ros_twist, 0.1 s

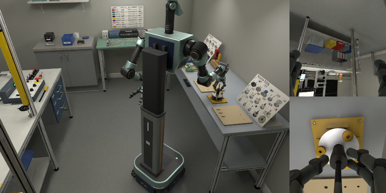R 548 -249 962, 1 -1 -100, -77 64 -1, 31, tips 0 -25 145, 12 23 146, -12 23 147. L -27 299 881, -76 10 -65, -14 -99 0, 126, tips 0 75 145, 12 -74 147, -12 -74 147. Base. Camera -1155 -889 1964, 61 58 -54, 68 -73 -1

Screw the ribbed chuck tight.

right_twist: {linear: {x: 0.001, y: 0.005, z: -0.001}, angular: {x: 0.01, y: 0.00, z: 1.41}}
right_gripper: {position: 0.026}
right_thumb: {thumb_x: 0.000, thumb_y: 0.025, thumb_z: 0.000}
right_index: {index_x: 0.000, index_y: -0.027, index_z: 0.001}
right_middle: {middle_x: 0.000, middle_y: -0.040, middle_z: 0.001}
left_twist: {linear: {x: 0.000, y: 0.000, z: 0.000}, angular: {x: 0.00, y: 0.00, z: 0.00}}
left_gripper: {position: 0.126}
left_thumb: {thumb_x: 0.000, thumb_y: 0.000, thumb_z: 0.000}
left_index: {index_x: 0.000, index_y: 0.000, index_z: 0.000}
left_middle: {middle_x: 0.000, middle_y: 0.000, middle_z: 0.000}
cmd_vel: {linear: {x: 0.000, y: 0.000}, angular: {z: 0.00}}
